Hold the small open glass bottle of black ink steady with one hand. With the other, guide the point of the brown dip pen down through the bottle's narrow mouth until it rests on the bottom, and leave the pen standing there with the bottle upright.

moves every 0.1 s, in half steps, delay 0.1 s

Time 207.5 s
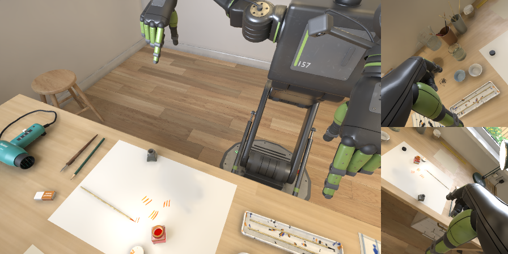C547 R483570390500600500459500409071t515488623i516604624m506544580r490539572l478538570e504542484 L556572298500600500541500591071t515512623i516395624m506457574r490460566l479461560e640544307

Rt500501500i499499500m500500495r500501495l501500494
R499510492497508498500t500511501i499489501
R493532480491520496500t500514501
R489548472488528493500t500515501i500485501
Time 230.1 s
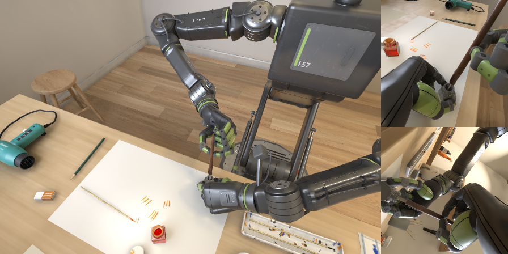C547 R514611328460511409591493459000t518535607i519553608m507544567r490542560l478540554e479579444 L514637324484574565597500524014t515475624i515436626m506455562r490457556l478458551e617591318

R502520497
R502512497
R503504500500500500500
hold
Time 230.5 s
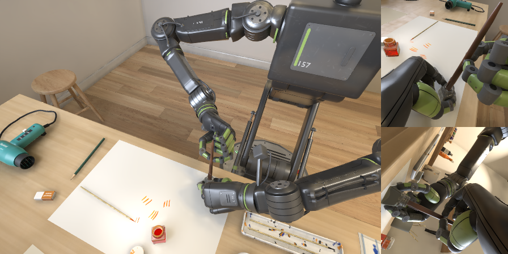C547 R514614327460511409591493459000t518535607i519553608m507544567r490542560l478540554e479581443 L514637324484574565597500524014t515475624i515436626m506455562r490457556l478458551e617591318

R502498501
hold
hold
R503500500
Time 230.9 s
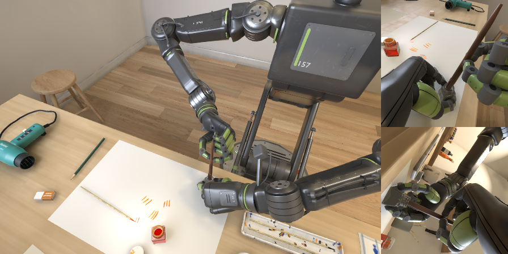C547 R514614327460511409591493459000t518535607i519553608m507544567r490542560l478540554e479581443 L514637324484574565597500524014t515475624i515436626m506455562r490457556l478458551e617591318

R502500501498500499500
R501502506491500498500
R500504513484500501500
R502504514480500500500
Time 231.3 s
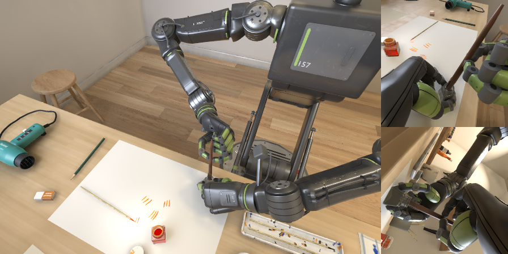C547 R513615328460507409591491459000t518535607i519553608m507544567r490542560l478540554e479581443 L514637324484574565597500524014t515475624i515436626m506455562r490457556l478458551e617591318

R503502512481500498500
Rt501503499i501497498r500500501l501500500
R503498502r501500500
Rt500501500i500499500r500500499l501500500
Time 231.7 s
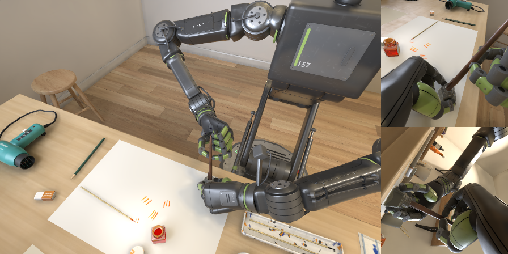C547 R513615330460498408591486461000t518535607i519553608m507544567r490542560l478540554e480583444 L514637324484574565597500524014t515475624i515436626m506455562r490457556l478458551e617591318

Rt500499500i500501500r500500499l499500500
Rt499496500i499503500l499500500
Rt500494500i499506500
Rt499485501i498519500m500499503r500500502l501499502
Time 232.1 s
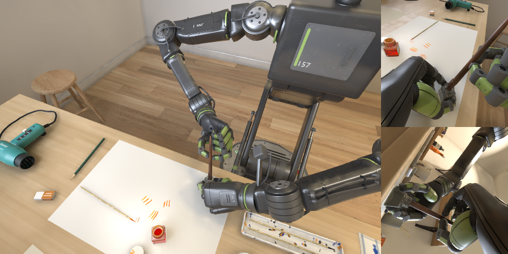C547 R513615330460498408591486461002t518533607i519555608m507544567r490541559l478540554e480583444 L514637324484574565597500524014t515475624i515436626m506455562r490457556l478458551e617591318

Rt498486501i497520499m500500502r500498503l501499503
Rt498490500m500500505r500498504l501499504
Rt499496499m500500504
Ri500502500m500500504r500500502
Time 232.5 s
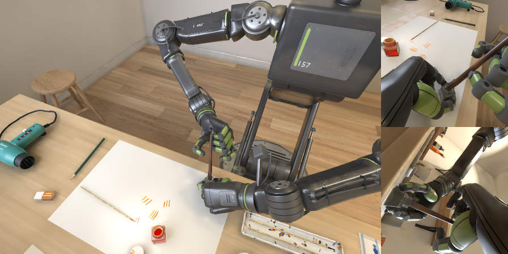C547 R513615330460498408591486461026t516518607i516575608m507544571r490540563l478539558e480583444 L514637324484574565597500524014t515475624i515436626m506455562r490457556l478458551e617591318

R502498504r500500502l501500501
R504496518
R505496536
R504494548r500501501
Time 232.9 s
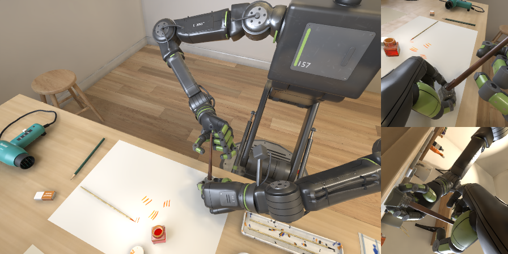C547 R513615332460499408591486461027t516518607i516576608m507544574r490540565l479539559e480582445 L514637324484574565597500524014t515475624i515436626m506455562r490457556l478458551e617591318

R502492554
R497488563
R493484572 Li502512496
R490482570 Lt500493499i501506498m500500502r500501502l500501501
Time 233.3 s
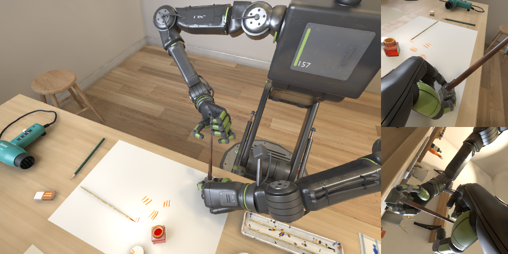C547 R513613346460499408591486461027t516518607i516576608m507544574r490540566l479539559e481574453 L514637324484574565597500524014t515475624i515436626m506455562r490457556l478458551e617591318

R489484557 Lt500502500i500495500m500501504r500502506l501501503
R494490531 Lt500509500i500487500m500501510r500501506l501502507
R500494510 Lt500510500i500486500m500501506r500502508l501501504
hold
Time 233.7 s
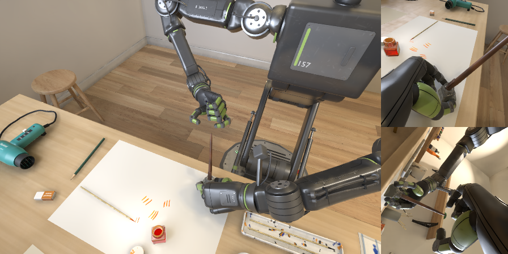C547 R511611356460498408591486461027t516518607i516576608m507544574r490540566l479539559e483563459 L514637324484574565597500524022t515480624i515428626m506457569r490458561l479460556e617591318

Lt500503500i500496500m500500504l500500502
hold
Li500501500r500500501
Ll500500501
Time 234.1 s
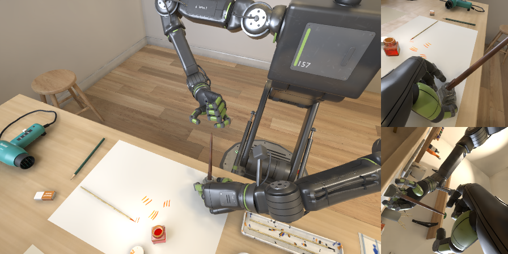C547 R511611356460498408591486461027t516518607i516576608m507544574r490540566l479539559e483562460 L514637324484574565597500524031t515485624i515421626m506457574r490460566l478460558e617592318

L501494498
L505480486
L510466473l501501501
R503498500 L513454460
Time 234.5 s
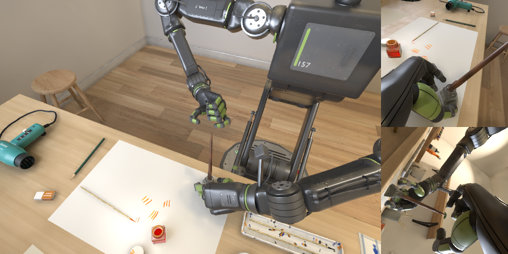C547 R511611356460498408591486461027t516518607i516576608m507544574r490540566l479539559e483562460 L514634322484574565597500524030t515485624i515422626m506457574r490460566l478460559e617591317

L513446457
L511448458
L511456466
L507472480
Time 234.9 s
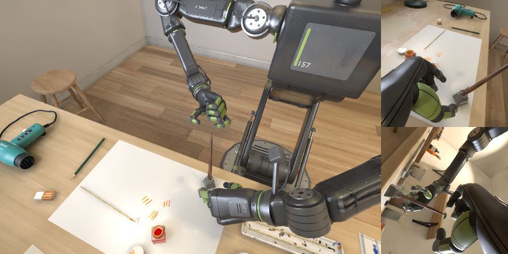C547 R511611355460498408591486461027t516518607i516576608m507544574r490540566l479539559e483563460 L517623312484574565597500524030t515485624i515422626m506457574r490460566l479461560e617584315

hold
hold
hold
hold
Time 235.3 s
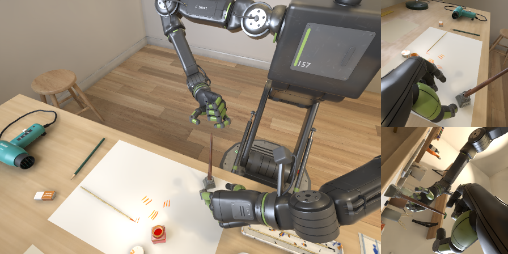C547 R511611355460498408591486461027t516518607i516576608m507544574r490540566l479539559e483563460 L517622311484574565597500524030t515485624i515422626m506457574r490460566l479461560e617583315

hold
hold
hold
hold
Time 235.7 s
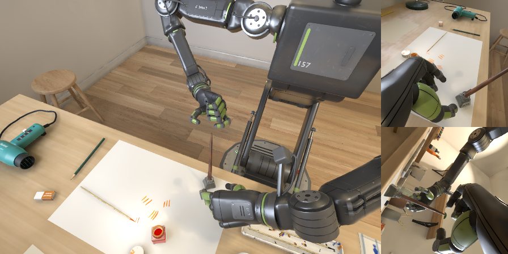C547 R511611355460498408591486461027t516518607i516576608m507544574r490540566l479539559e483563460 L517622311484574565597500524030t515485624i515422626m506457574r490460566l479461560e617583315

hold
hold
hold
hold
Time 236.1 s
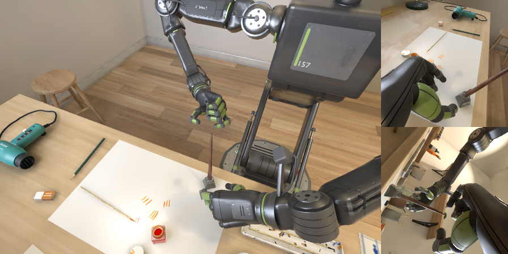C547 R511611355460498408591486461027t516518607i516576608m507544574r490540566l479539559e483562460 L517622311484574565597500524030t515485624i515422626m506457574r490460566l479461560e617583315

hold
hold
hold
hold
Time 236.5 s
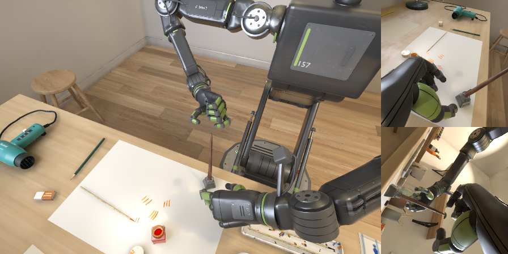C547 R511611355460498408591486461027t516518607i516576608m507544574r490540566l479539559e483562460 L517622311484574565597500524030t515485624i515422626m506457574r490460566l479461560e617583315

done
